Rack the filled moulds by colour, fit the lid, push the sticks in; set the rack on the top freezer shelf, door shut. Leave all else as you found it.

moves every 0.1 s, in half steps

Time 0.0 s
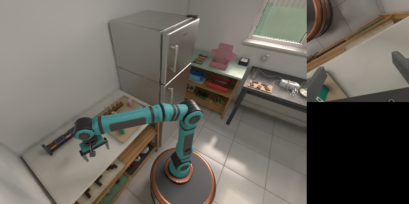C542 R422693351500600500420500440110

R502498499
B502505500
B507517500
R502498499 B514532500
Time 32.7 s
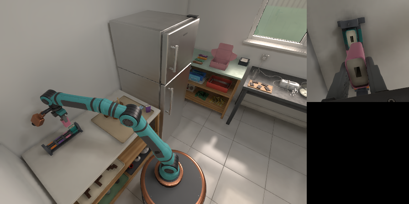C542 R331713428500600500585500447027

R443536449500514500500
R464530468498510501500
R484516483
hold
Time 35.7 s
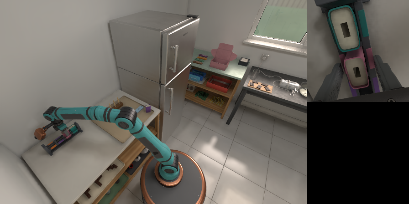C542 R324744423500600500581500441052

R503432501
R508416503500502500505
R534420518500512500500
R569436537500522500500
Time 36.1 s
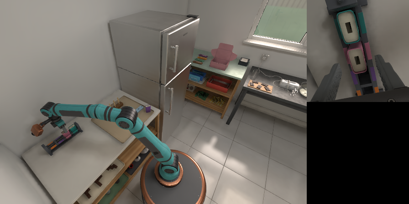C542 R325732424500600500580500440057

R598460555500532500500
R616478565500536500500
R620492570500538500500
R622498569500540500500
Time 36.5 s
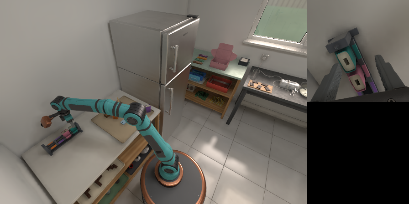C542 R342728434500600500567500426057

R622498569502540499500
R622496569502540499500
R622496569502540499500
R623496571500540500500
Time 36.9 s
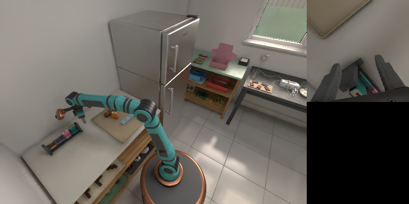C542 R361728445500600500548500412057

R623496571500540500500
R622498569500538500500
R622498569502538499500
R622498569502538499500
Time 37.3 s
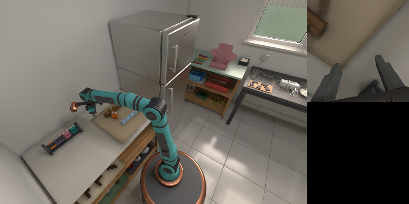C542 R381728457500600500527500404057

R622496569502540499500
R622496569500540500500
R616496565500538500500
R605496561500534500500
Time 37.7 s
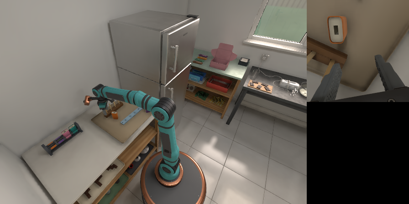C542 R401728468499600500504500400057

R582496547502526499500
R558498533502518499500
R531498517
hold
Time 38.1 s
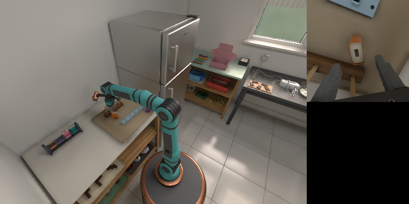C542 R412728475499600500492500400057

hold
hold
hold
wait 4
R502510499500504500500
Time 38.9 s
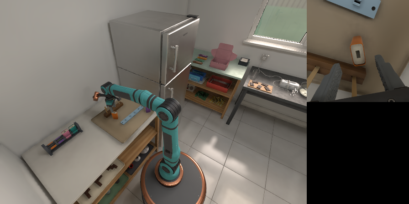C542 R412728475500600501491501400057

R502524499499506498500
R501546497499510498500
R499560498497510499500
R500564500498508501500
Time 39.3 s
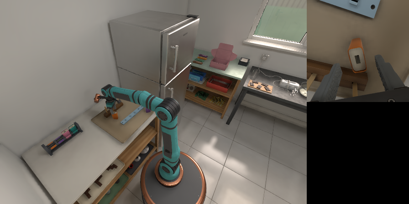C542 R412736475501600500486500401057

R502560499
R502546499
R504532498
R502518499
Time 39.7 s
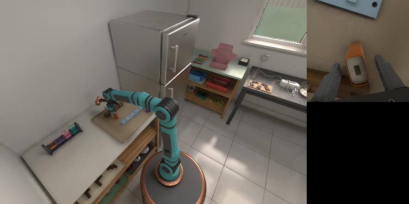C542 R412744475500600499485499401057

hold
hold
R502498499500500500467
hold
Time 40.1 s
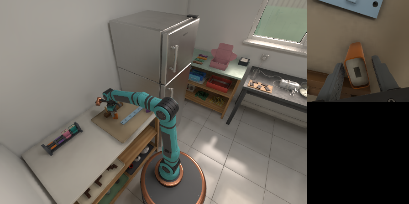C542 R412744475500600499485499401036

hold
hold
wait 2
R502480499
R502460499
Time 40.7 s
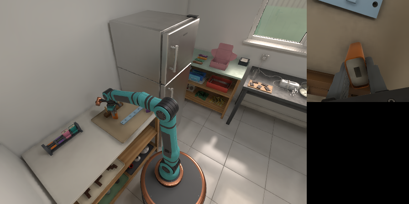C542 R412743475500600499485499401027

R496428495502498499500
R484412488502496499500
R452422466501486502500
R422446442501476502500
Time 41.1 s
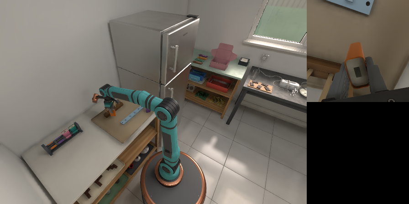C542 R408731472500600500489500401027

R400470426500470500500
R389482417500468500500
R387486416498466501500
R387484416498466501500
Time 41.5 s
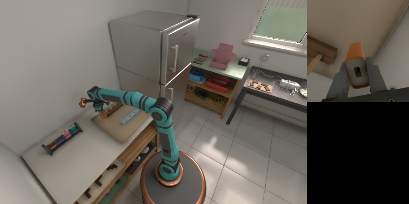C542 R390728459501600500508500400027

R388484418498466501500
R388484418498468501500
R388486418498466501500
R388486418499466503500
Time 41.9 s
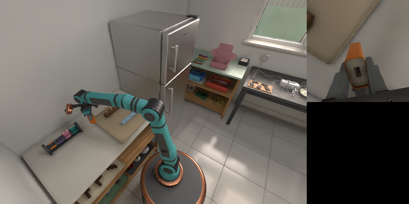C542 R371726446501600500527500404027

R389484417499466503500
R389484417501468502500
R389484417500468500500
R388484418500468500500
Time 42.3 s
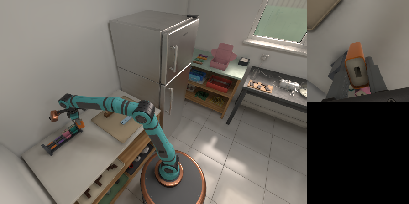C542 R352724432501600500545500411027

R388484418498466501500
R388484418498466501500
R389484417498466501500
R390484419498468501500
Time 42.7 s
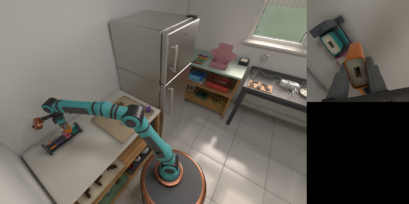C542 R333722418501600500562499421027

R389484417498468501500
R390484419498468501500
R394486422501468502500
R405486428501470502500
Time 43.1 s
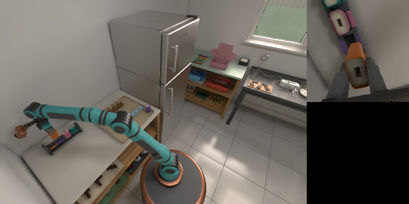C542 R314720405501600500575499434027

R428488444501478502500
R450490461498484501500
R474494481
hold
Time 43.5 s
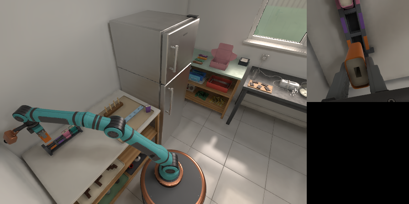C542 R306719399500600500581499441027

hold
hold
hold
R505516498
R507536495
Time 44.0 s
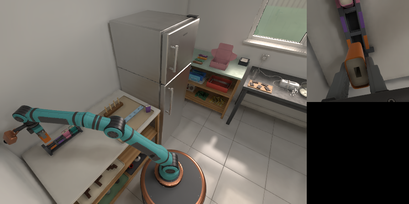C542 R306720399500600499581499441027

R507560495
R505572498
R504572498
R503564501
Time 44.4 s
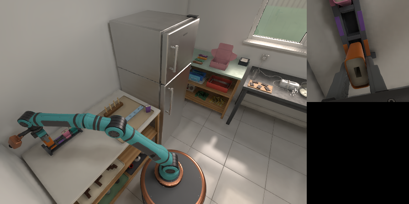C542 R306732398500600499581499441027

R502556499
R502554499
R504550498
R504542498500500500525
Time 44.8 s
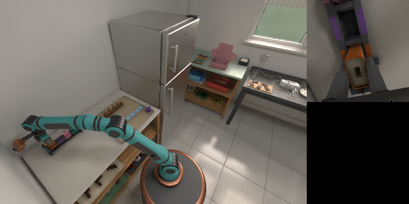C542 R306742398500600499581499441027

R503526501
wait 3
R504496498
hold
hold
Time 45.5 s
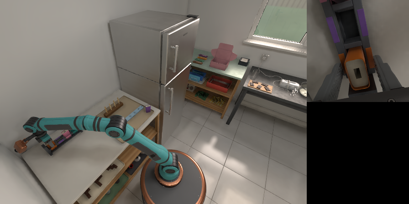C542 R306744398501600499581499441052

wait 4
R503478501
R504458500
R504430500
R510416502500502500505
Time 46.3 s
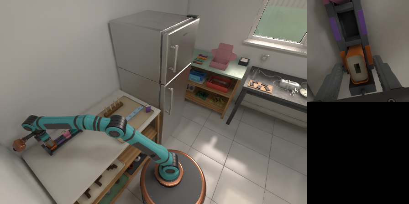C542 R306739398501600499581499441052

R536420517500504500500
R568436536500506500500
R602460553500508500500
R617478562500510500500
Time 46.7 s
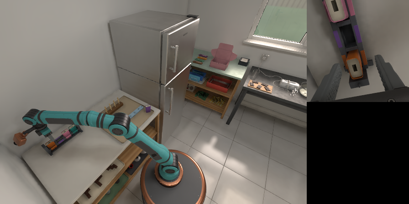C542 R315729403501600499579499439057

R624492564500512500500
R624496564502512499500
R625496565502512499500
R625496565502512499500
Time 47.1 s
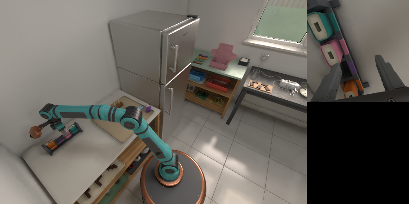C542 R335728414501600500575499434057

R626496567500512500500
R627496565500512500500
R627496565500512500500
R625496565500510500500
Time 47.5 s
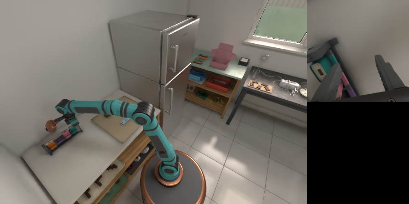C542 R355728425500600499570499429057

R625496565500510500500
R625496565502510499500
R625496565502512499500
R625496565502512499500
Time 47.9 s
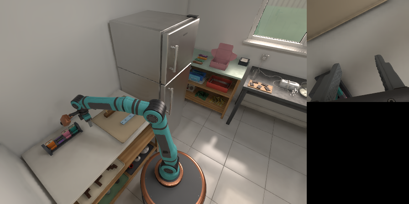C542 R375728436500600500566500425057

R625496565500512500500
R625496565500512500500
R625496565502512499500
R625496565502512499500
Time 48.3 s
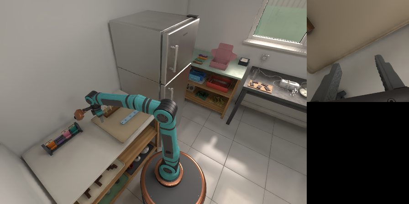C542 R396728447500600499560499420057

R625498565502512499500
R625498565500510500500
R625498565500510500500
R625496565502510499500
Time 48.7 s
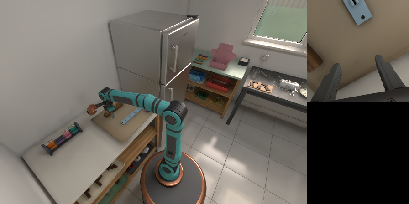C542 R416728458500600499555500416057

R625496565502512499500
R625496565502512499500
R625496565502512499500
R625496565502512499500
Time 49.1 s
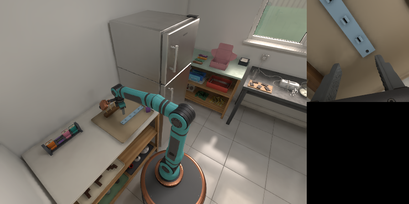C542 R436728469500600500549500413057

R625496565502512499500
R625498565501512497500
R623498566501510497500
R623498566501510497500
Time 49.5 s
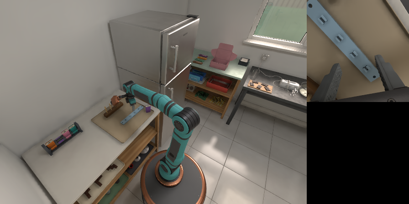C542 R457728479500600500543500410057

R623498566502510499500
R622496564502512499500
R619496561502512499500
R607496556502510499500
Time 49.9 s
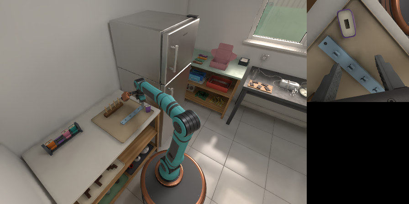C542 R477727490499600500537500407057

R583498544499508498500
R558498532
R532498519
R515496509502502499500
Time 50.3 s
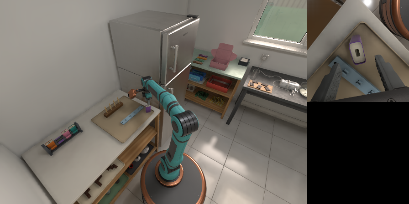C542 R488728497500600499534500406057

hold
hold
hold
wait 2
R501498497
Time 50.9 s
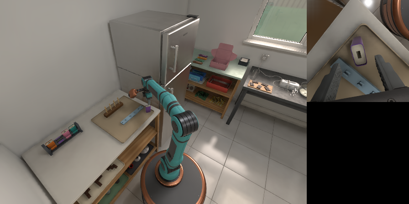C542 R489727497500600500533500406057

R498500496
hold
hold
hold
R501510497500498500500
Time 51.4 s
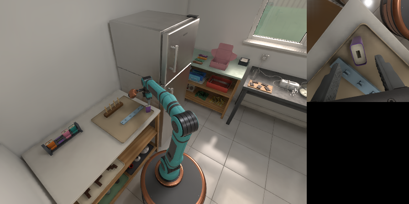C542 R488728497500600500533500406057

R501524497
R498546496500496500500
R498562496
R498566496500496500500
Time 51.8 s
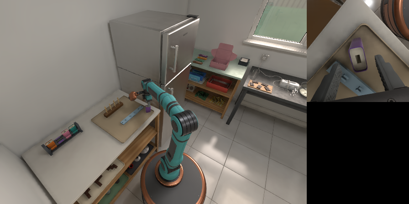C542 R488735497500600500535500406057

R501562497
R501548497
R501534497500500500500
R501518497
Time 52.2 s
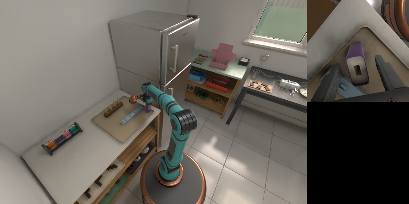C542 R488744496500600500536500407057

hold
hold
R500498500500500500467
hold
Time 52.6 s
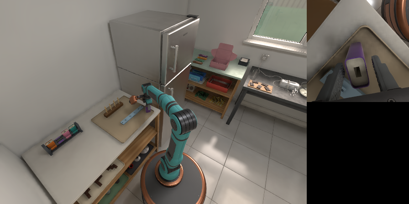C542 R488744496500600500536500407036

hold
hold
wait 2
R501482497
R499460498
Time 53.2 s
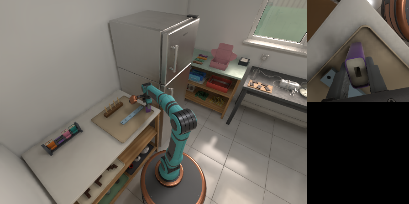C542 R488743497500600500536500407027

R493430494500504500500
R482414488500508500500
R451426473500522500500
R421450458500534500500
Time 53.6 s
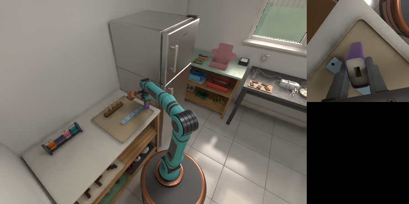C542 R484731494500600500529500404027

R396474447500544500500
R387486442500546500500
R387490441501548502500
R387492441501548502500
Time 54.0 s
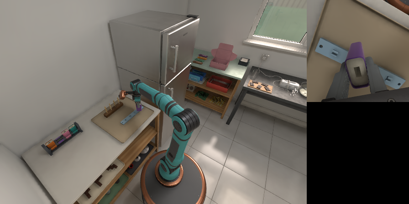C542 R465729485501600500503500400027

R387490441501548502500
R387490441499548503500
R387490441499548503500
R387492441499548503500
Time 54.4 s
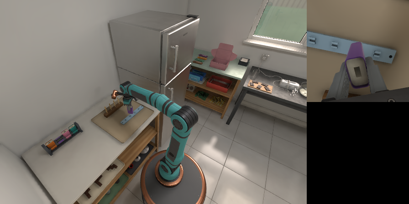C542 R447728476500600500475500403027

R385490441500548500500
R385492441500548500500
R385492441500548500500
R387490442501548502500
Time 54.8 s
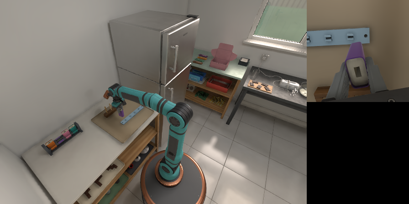C542 R427727466501600500450501414027

R387490442501548502500
R387490442501548502500
R387490442498548501500
R387490442498548501500
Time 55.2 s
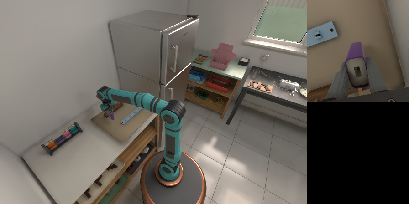C542 R408725457501600500428501431027

R389490442498548501500
R388490440500548500500
R389490442501548502500
R387490442501548502500
